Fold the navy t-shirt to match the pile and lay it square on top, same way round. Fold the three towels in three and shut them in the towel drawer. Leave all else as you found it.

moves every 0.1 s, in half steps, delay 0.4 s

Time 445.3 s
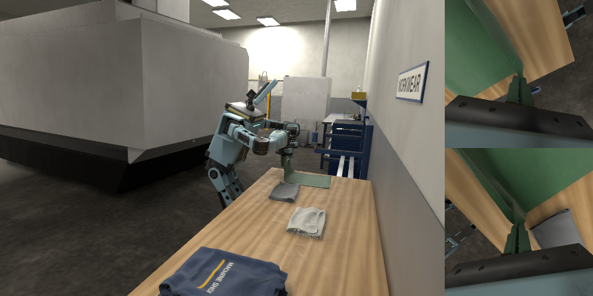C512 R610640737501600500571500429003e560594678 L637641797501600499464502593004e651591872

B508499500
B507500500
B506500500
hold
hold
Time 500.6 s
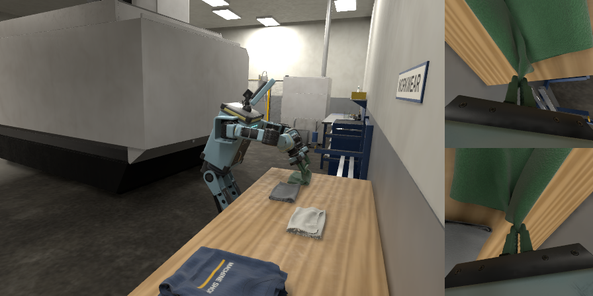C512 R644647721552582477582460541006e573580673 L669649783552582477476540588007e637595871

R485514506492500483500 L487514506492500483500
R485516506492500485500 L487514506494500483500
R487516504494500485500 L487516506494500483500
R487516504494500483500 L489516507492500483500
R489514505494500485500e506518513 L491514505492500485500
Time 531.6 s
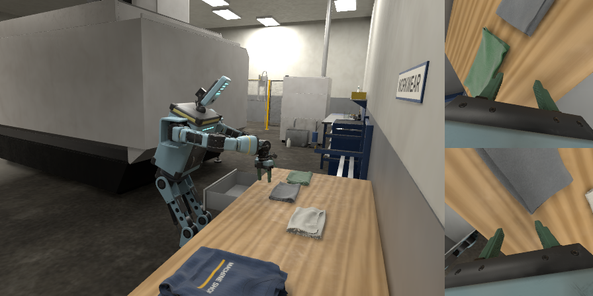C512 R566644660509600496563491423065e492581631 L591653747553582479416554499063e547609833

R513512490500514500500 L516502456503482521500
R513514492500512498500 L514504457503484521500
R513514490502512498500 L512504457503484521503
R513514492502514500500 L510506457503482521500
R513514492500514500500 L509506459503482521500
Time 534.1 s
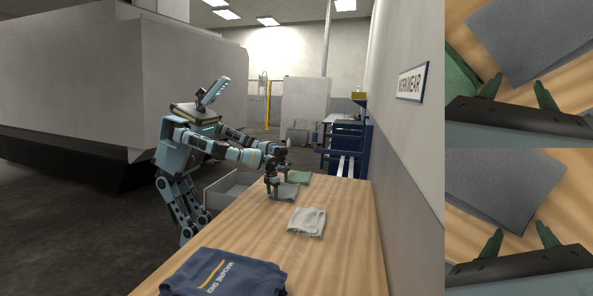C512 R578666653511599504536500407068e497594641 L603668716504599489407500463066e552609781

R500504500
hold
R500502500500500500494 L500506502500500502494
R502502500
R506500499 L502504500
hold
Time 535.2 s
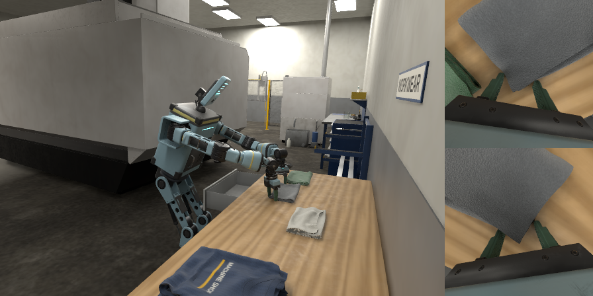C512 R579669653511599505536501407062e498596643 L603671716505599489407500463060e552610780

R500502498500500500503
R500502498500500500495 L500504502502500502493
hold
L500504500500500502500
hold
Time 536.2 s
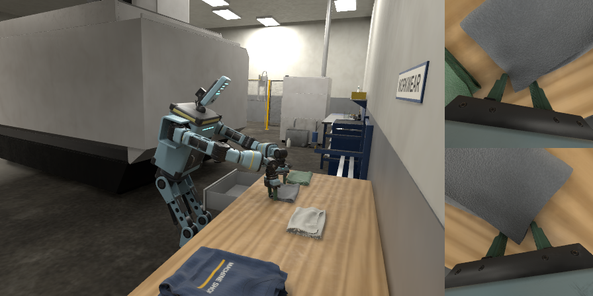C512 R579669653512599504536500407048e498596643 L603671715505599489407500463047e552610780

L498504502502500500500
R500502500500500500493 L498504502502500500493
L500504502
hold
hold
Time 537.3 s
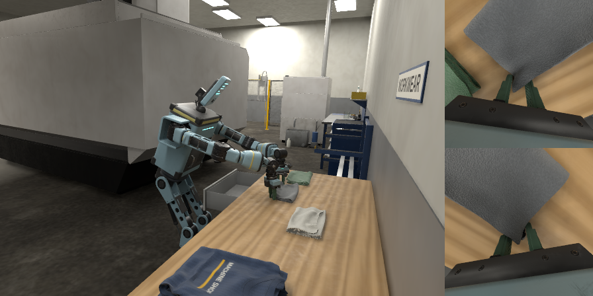C512 R579669653511599504536500407028e498597644 L603671715505599488407500463027e552610780

R500502498
R500502498500500500490 L500504502500500500490
hold
hold
hold
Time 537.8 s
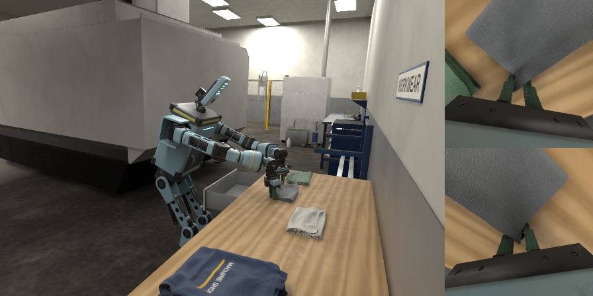C512 R579669653511599504536500407021e498596643 L603671715505599489407500463021e552610779

R500502498500502500493 L501504504502498500494
R500502498500502500493 L501502504502498500494
R499502494498500502495
R499502494498500502495
hold
hold
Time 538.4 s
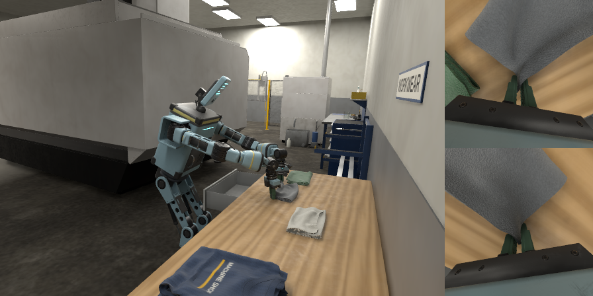C512 R579669654512599505536500407010e498597643 L603671715504599488407500463008e551610780

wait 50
R497498496 L501500506
R492496497 L499496508
R490496499 L497494510
R488496500 L493496511
R486498502 L488498513
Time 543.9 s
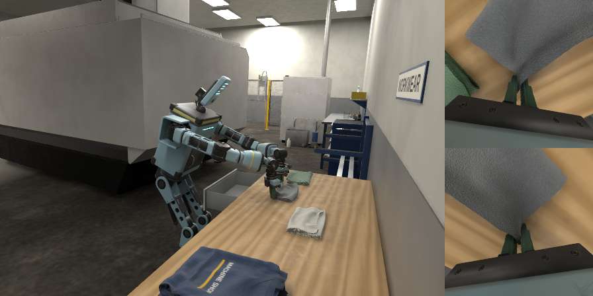C512 R579669654511599505536501407009e498597644 L603671715504599488407500463008e551610780

R482500502 L488500515
R479500503 L484500514e505502523
R475500505498500502500 L480500516504500501500
R471500508e487490476 L478500517
R466502510 L475500519
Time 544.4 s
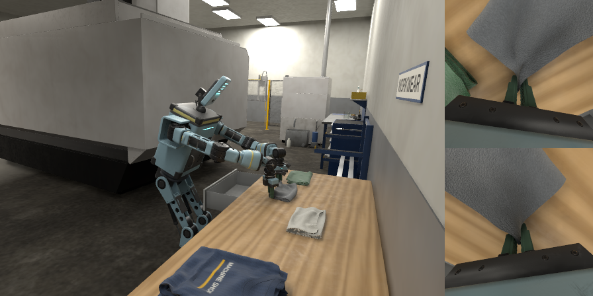C512 R576668655511599505536500407009e496596640 L600670716504599488407500463008e552612783

R462500511500500502500 L471500522
R460500511499500504500 L467500522
R456500513 L465500524504498501500
R452502516 L460500525
R447502517498502502500 L458500527
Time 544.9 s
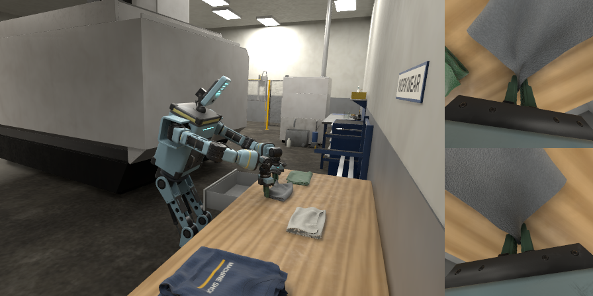C512 R569668658511599504536500407009e492595634 L593670719504599489407500464008e552614790

R445500519e479492475 L454502528
R443500521498500504500e479490477 L452502530
R439500520e479494477 L450502532504500501500
R435502522e475498477 L445500533
R432502526e477498479 L441502535504498501500
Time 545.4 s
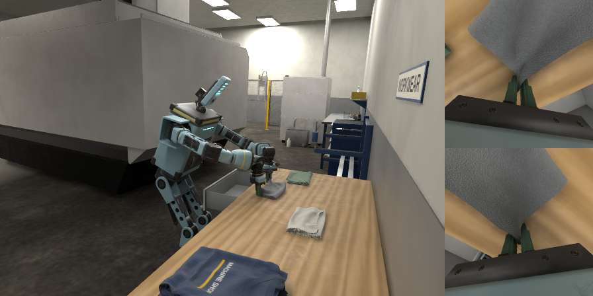C512 R557668664510599504536500407009e486594627 L582670724503599490407499463008e551618799

R428500527 L439500535504498499500
R430500525498500504500 L441502535
R454500514 L465500524
L488500513
hold
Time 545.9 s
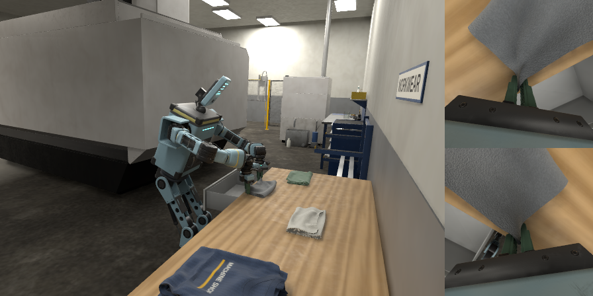C512 R540668671509600504536500407009e480593621 L566670731503600491407499463008e548621809

L503502506
hold
R496502498 L501500506
R488502500 L495500509
R479502503 L486502512
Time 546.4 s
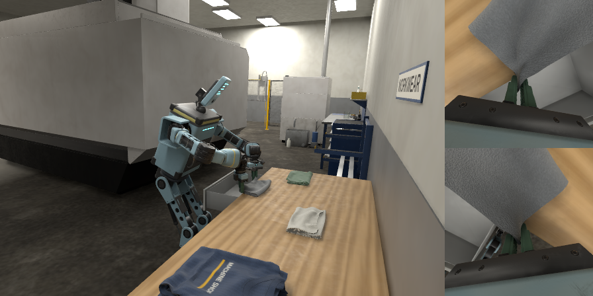C512 R533667674508600504537500407009e477593618 L559670734503600491407499464008e546623814

R475500505 L482502516e498496512
R473500505 L482500516
R473500503 L482500514
R475502503 L482502514
R484502502 L493500511
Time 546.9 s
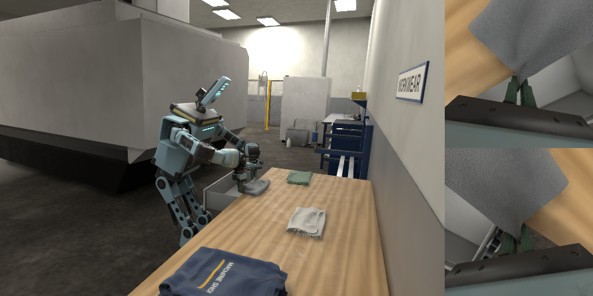C512 R530668675508600504537500407009e476594618 L556670735503600491407499464008e545624815

hold
hold
hold
R497500496498502502510 L503500506502498498504
R497500496498502502504
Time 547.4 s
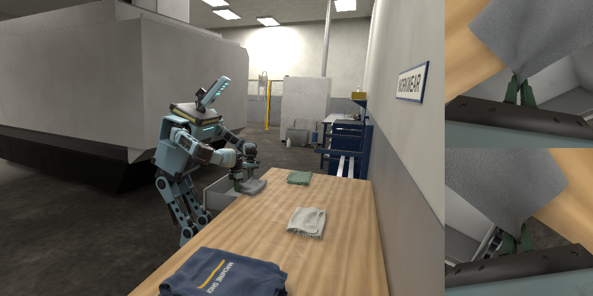C512 R525667677508600504537500407009e474594617 L552670737503600491407499464008e545624817

hold
R500500500500500500497 L502500502502500500500
R500500500
L500500500
R500500500500500500514 L500500500500500500512
L500500502
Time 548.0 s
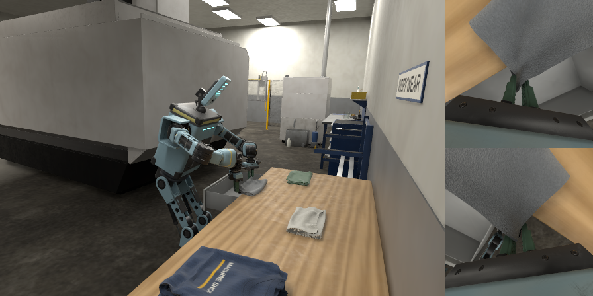C512 R525668677508600503536500407013e474594617 L552670738503600492407500463012e545624818

R498500500
hold
R500500500500500500512 L498500500500500500513
R500500500
R498500500500498500513 L500500502500500500512
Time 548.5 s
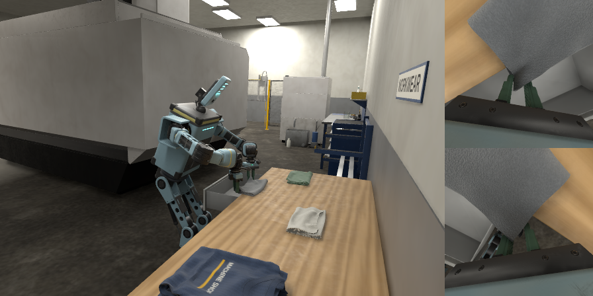C512 R525668677508600503536500407025e474594617 L552670738503600493407500463024e545623818

R496500499 L499500504
R492498497496498498503 L495498507501502496504
R487492494493492495500 L493492511501508490500
R481486493491486493503 L490486517502514486503
R474482495489486491500 L487482523502514486500
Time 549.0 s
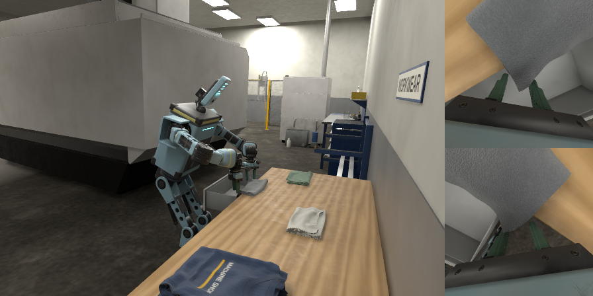C512 R525668677508600503536500407050e474594616 L552670739503600493407500463049e545623818

R470482496489486491504 L483482526500514486503
R472484498489486491500e495484493 L483484522500514486500
R480490501485484488500 L488490517502516482500
R487494504480482485500 L493496511503518476500
R491498507478480483500 L495498505502518470500
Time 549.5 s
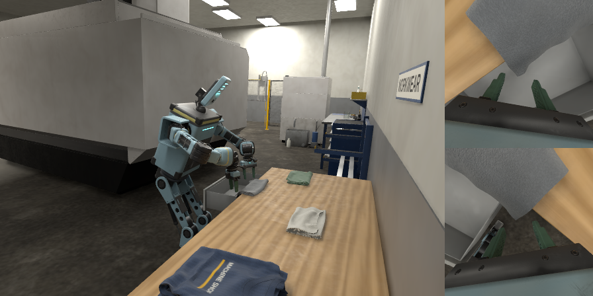C512 R520665675513599497544492410056e472592615 L550667742511599493405508471056e544622822

R493498507478480481500 L494498503502518470500
R493498509478480479497 L492498501502520470500
R493498509477480479497 L492498499502520470500
R495500509476480481500 L490500497502520470497
R496500512478480481500 L489500493500520470497
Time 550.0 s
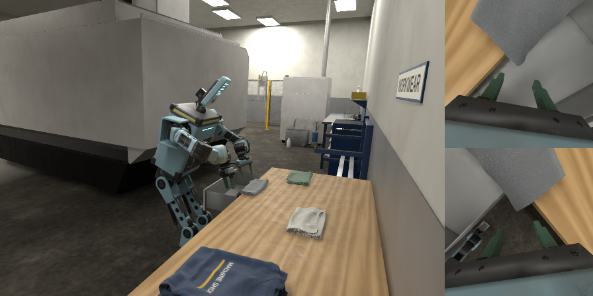C512 R515662676527595485555472421060e473590615 L547665746530595490405528487059e544621826

R498500514478480481500e530512530 L489500491500518470500
R500500514478482481500e534512535 L487500488502518470500
R502502516477480479500 L488502486502520470500
R504504519477480479500 L488504482502520470500
R505506521478480481500 L486504480502520470500
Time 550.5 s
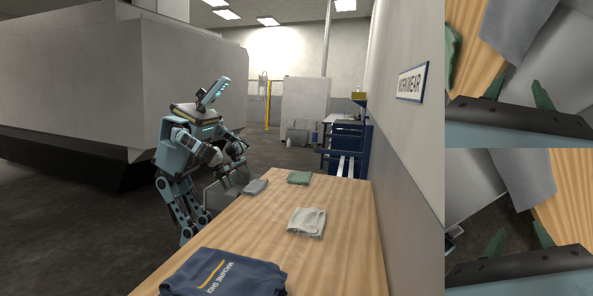C512 R513662678548583473560446442057e479594620 L544664746553583483416554504056e542623826

R507508523478480481500 L485506478502520470500
R506506519482486486500 L488506482501514476500
R503502508491494493500 L493502491
R502500500498498498500 L498500498500502498500
R500500500
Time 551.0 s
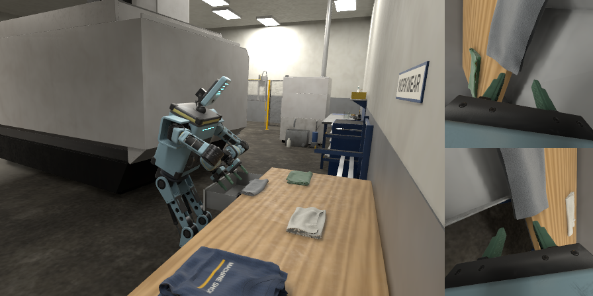C512 R514663683568566468557425467057e488599630 L540665742570566472437575519056e541627823

hold
R504506499499500496511 L504504499497500496509
R513516496496500487500e492526503 L511510493494500487500
R519522492492500483519e482542502 L515516490492500483511
R519524490490500481500e478546501 L518518486490500481500
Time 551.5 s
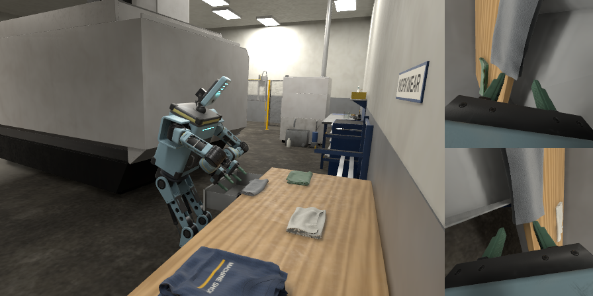C512 R515664686575558467553418477057e491601635 L539666739574558467447581524056e540628820

R519524492491500479512e477546503 L518518488491500479509
R519524494493500479500e475544503 L516516488493500479500
R515518496494500485500e482532502 L511512491494500485500
R506508497
L502502500
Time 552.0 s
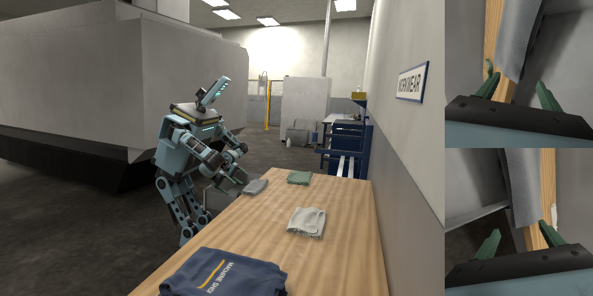C512 R519668684581547465543412481080e488609635 L542669737581547465457588519074e539630820

hold
hold
R519504490500500498500e489502489 L519504492500500498500
R540508483e480504481 L536508484
R545508480e478506481 L543508481
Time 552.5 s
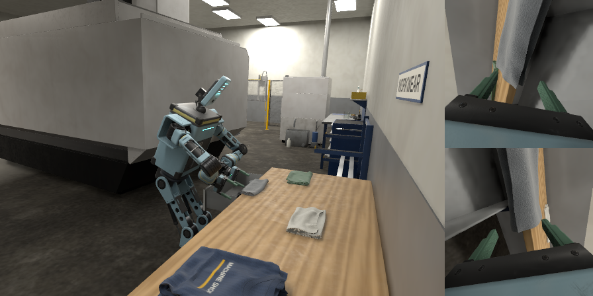C512 R522671683585536463533407485092e484616636 L545672735585537463466593515083e538632818

R540508483498498500500e478508483 L539506481498500500500
R534506486e477512487 L532506486
R530504488500500498500e479512489 L528504489500500498500
R521504491500500498500e487508494 L521502493
R513502494500500498490 L513502494498500498492
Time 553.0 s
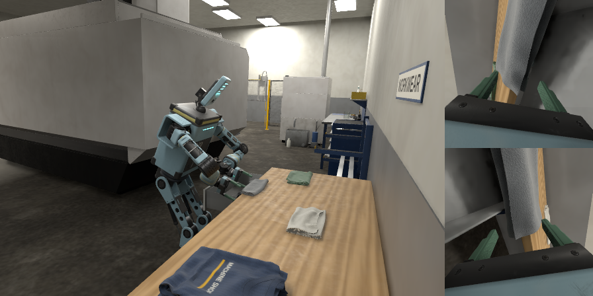C512 R528673680585536462533407485092e481616633 L551673733586536463467593515083e539630817

hold
R500498502498500500482e490508499 L498500500500500500485
R496498501 L496500501500500500500
R496498501500500498490 L496500501500500498491
R496498501 L496500501
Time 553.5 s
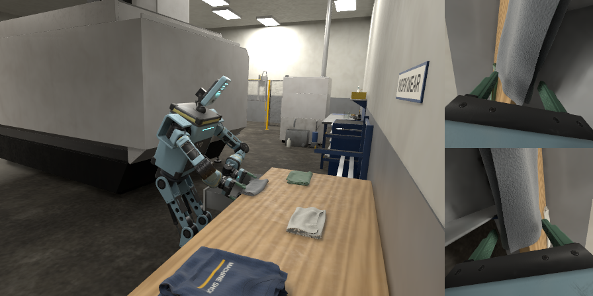C512 R536674677586534462531406486090e477619631 L558674730586534462469594514081e541629815

R494498503500500498490 L496498501498500498490
R494496503 L496498503498500500492
R494498503498500498490e490510499 L496500503500500500490
R494498501e490510499 L496500503500500498490
R492500501500500500490e494506499 L494498501498500498490
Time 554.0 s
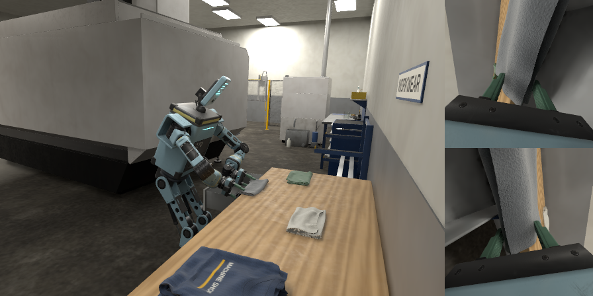C512 R535673677586533462530406487062e475620631 L557674730587533462470594514057e540630815

R494496501500500500490e492506497 L496498501498500498490
R494500501498500500490e488510498 L496498501500500498490
R496500501498500498490e492508499 L496500501500500498490
R498500502500500498494 L498500500498500498500
R500500500500500500500 L500500500
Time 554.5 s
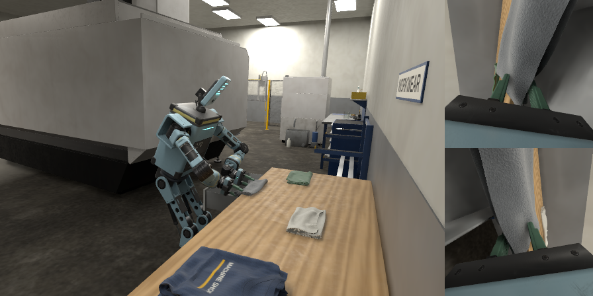C512 R533672678587531462528405487034e474621631 L555674731587532462471595512039e540630816

hold
hold
R502500498500500500490 L500502500500500500490
R502500498500500500490 L500502500500500500490
R502502498500500500493 L502502500500500500493
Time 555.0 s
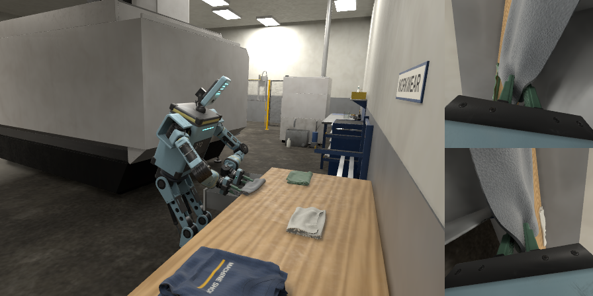C512 R532671679588529462527404488020e472623631 L555673731588529462473596512020e539631816

R502502498500500500493 L502500500500500500493
R502502500500500500494 L502502500502500500494
R502502500500500502494 L502502500502500502494
R502502498502500502494 L502502498500500502495
hold
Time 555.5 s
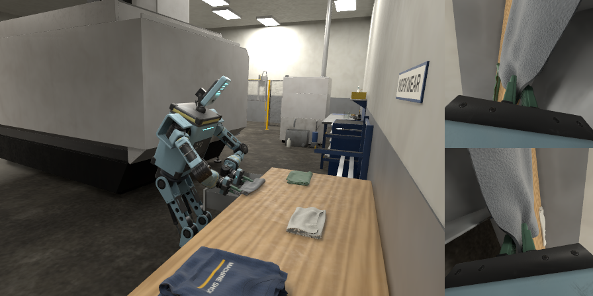C512 R532671678588529462527404489013e472623631 L554673731588529461473596511011e539631816

R502502498500500500500
hold
hold
hold
R504488499505502511500 L506488499505500509500e512484500
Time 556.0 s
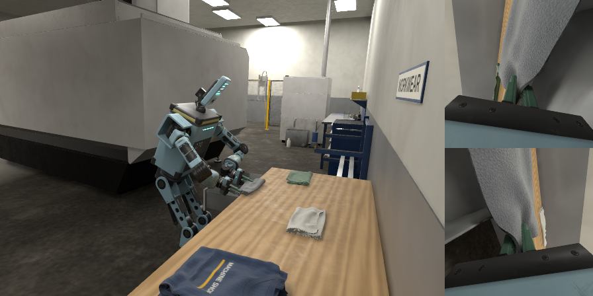C512 R532671679588530462527404488012e472623630 L554673731587529461473596512010e539631816

R506472497508502519500 L508474499508500517500e522474503
R509464495509500521500 L508464497509498521500
R506464497509500521500 L506462497509500523500
R506458497509500521500 L506456497509500523500
R506456497511500524500 L508456499511500524500
R508454497511500526500e510454481 L508454497511500526500e525460497
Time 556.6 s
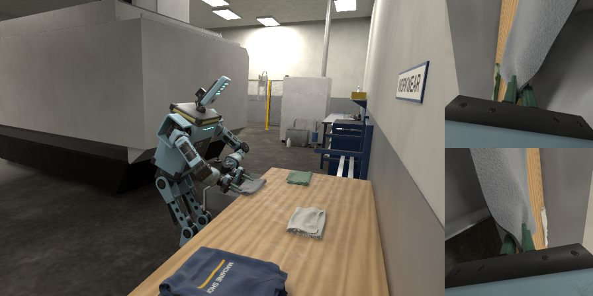C512 R533668678585536462533407486012e472620629 L555670731585536462467593515010e542628816

R508452497511500526500e512452483 L506452497511500526500e525458495
R506454499511500526500e510456485 L504454499511500526500e523462493
R502458498511500526500e507462489 L500460500511500526500e519466492
R500462500509500523500e507466491 L498462502511500524500
R496466501509500521500e507468493 L496464501509500521500
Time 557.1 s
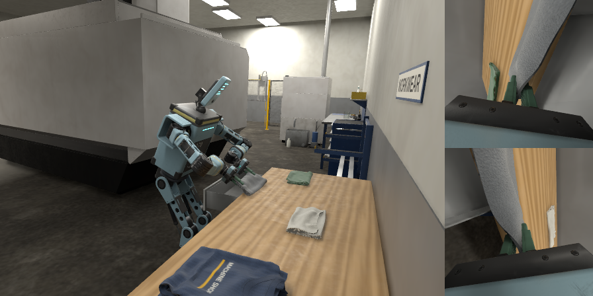C512 R535657677576556467552417478012e474610623 L557659730576557467448583523010e548619817

R494470501509502521500 L494468503509500521500
R494470501509502521500 L494472503509500521500
R494474503509500521500 L492474503509500521500
R491478505510500519500 L492478503507500521500
R494486503506500513500 L494486501504500513500
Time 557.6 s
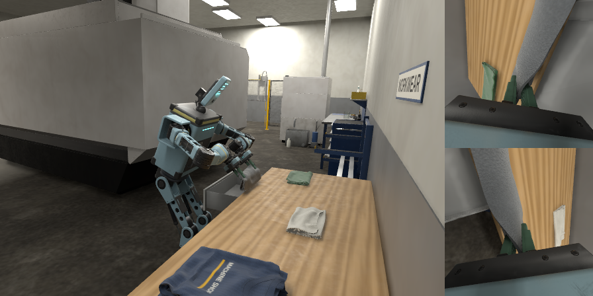C512 R535645677562574473568433471012e476600619 L557647730562574473432567530010e553611815

hold
L500500500502500502500
R500502500500500502500
hold
hold
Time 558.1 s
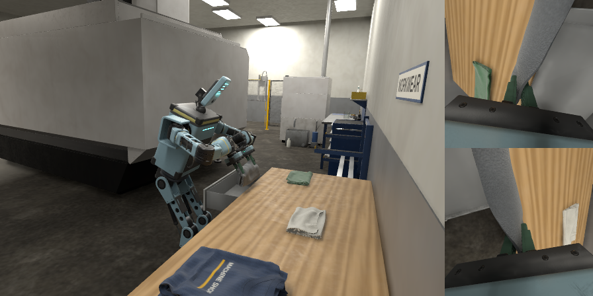C512 R533639678549585479578447466012e477595619 L555641731548585478422553534010e555606813

hold
hold
hold
hold
hold
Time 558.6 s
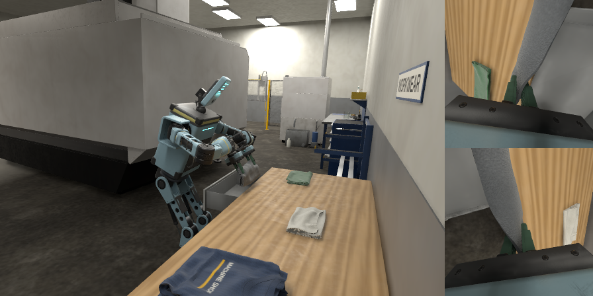C512 R533639678548585479578447466012e477595619 L556641731548585479422552534010e555606813

hold
hold
hold
hold
hold
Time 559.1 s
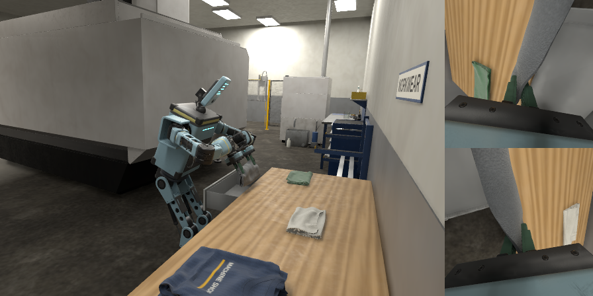C512 R533639678548585479578447466012e477595619 L555641731548585479422552534010e555606813

B500502500
B500506500
B501511500
B501516500
B501520500
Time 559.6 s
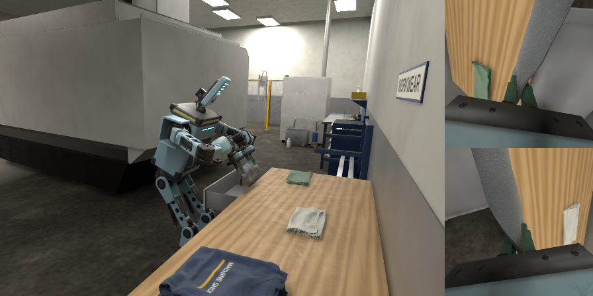C512 R533639678548585479578447466012e477595619 L555641731548585479422552534010e555606813

B500524500
B501528500
B501531500
B501533500
B501535500
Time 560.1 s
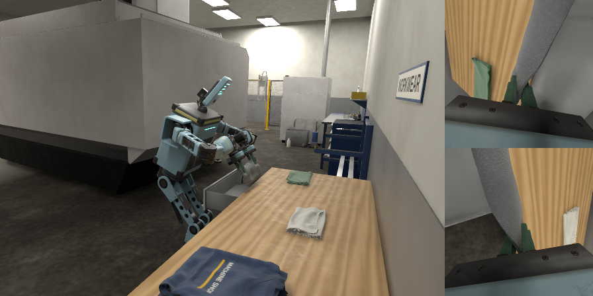C512 R536639684548585479578447466012e480595625 L558641737548585479422552534010e558606819

B501536500
B501537500
B501536500
B501535499
B501533499
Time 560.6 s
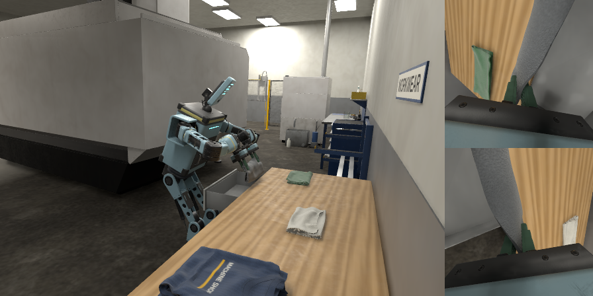C512 R543639700548585479578447466012e487595640 L566641752548585479422552534010e565606835

B501531500
B501528500
B501524500
B501520500
B501516500
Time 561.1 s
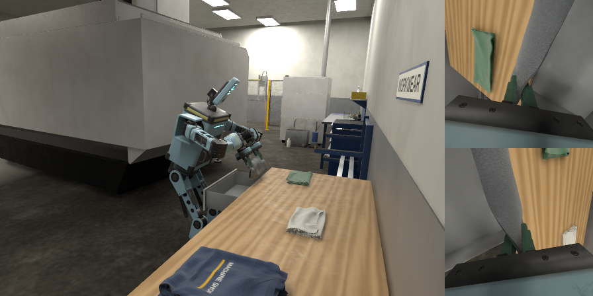C512 R551639717548585479578447466012e495595658 L574641770548585479422552534010e574606852

B500511500
B500506500
hold
hold
hold
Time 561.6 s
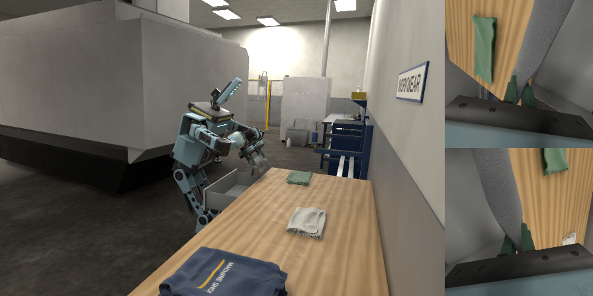C512 R557639729548585479578447466012e501595669 L580641781548585479422552534010e579606863

hold
hold
hold
hold
hold
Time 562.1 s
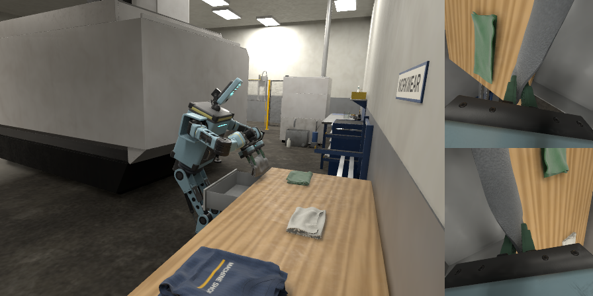C512 R557639730548585479578447466012e501595671 L580641782548585479422552534010e580606865

hold
hold
R500500500
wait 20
R479508507501500504500 L479510509501500504500
R458518517503500506500 L458520517503500506500
R456526516503500508500 L456528516503498506500
R466532512503500508500 L466532512503500506500
R479538509 L479540507
R487544506 L489546505
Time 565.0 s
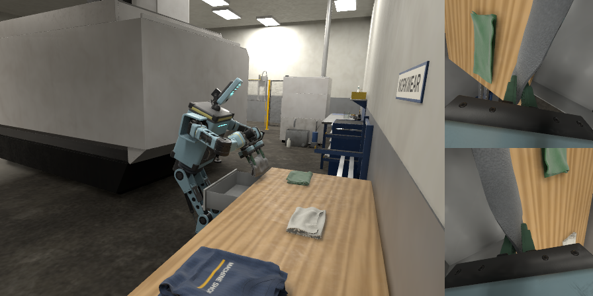C512 R556639731548586479578448466012e501595671 L578641783547586479422552534010e579607865

R492552503 L492552503
R492560501 L494558503
R492564501e489528505 L496564501
R494566501e489526505 L496566501
R496566501e489528507 L498566502
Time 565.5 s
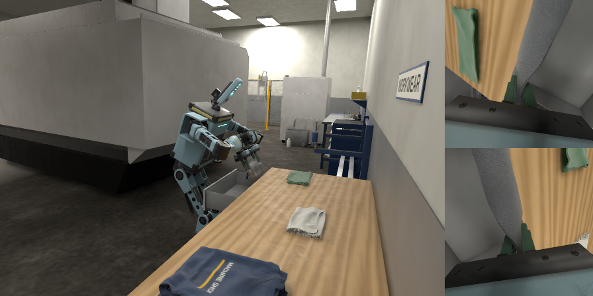C512 R548649734544588481580452465012e499601671 L570651786544588481420548535010e577613866

R498564502e489528509 L498564500
R502564500e491528509 L502564498
R506564497e493526509 L506564497
R509564495e493524509 L513564496
R513560494e495520509 L515562494
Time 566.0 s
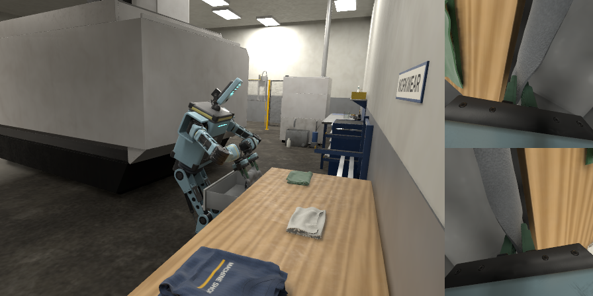C512 R546666734544588481580452465012e496610673 L569668787544588481420548535010e572620869

R511558495e496520512 L513556494
R508550497e497518510 L509550495
R504538499e497514508 L504538499
R500530500500498500500e497512508 L500530500500500500500
R498526500498500498500e495512505 L498524500498498498500
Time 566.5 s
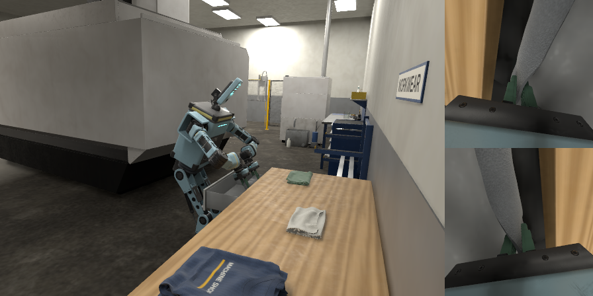C512 R549684733544588481580452465012e494617676 L571686786544588481420548535010e568625868

R498524502e495512505 L496524501
R494524503500500498500e495514505 L494524503500500498500
R489524505e493514507 L491526505500500498500
R483526508498500498500e491516509 L485528506498500498500
R479526509e491518509 L481526508498500498500
